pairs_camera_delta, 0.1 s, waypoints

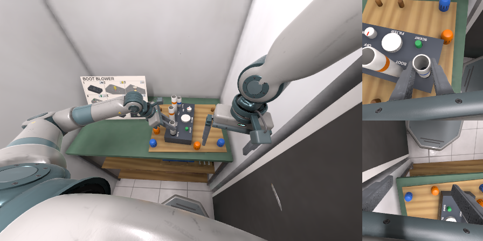R 150 88 417, 0 63 78, -97 -20 16, 128. L -49 29 681, 55 40 73, 26 75 -61, 32. Camera 707, 0 -63 -78

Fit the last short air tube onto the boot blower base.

R: position x=+1 y=+0 z=+0 rotation rx=+0.1 ry=-0.1 rz=+0.1 | L: position x=+0 y=+1 z=+2 rotation rx=+0.1 ry=-0.1 rz=+0.0 grip=-7
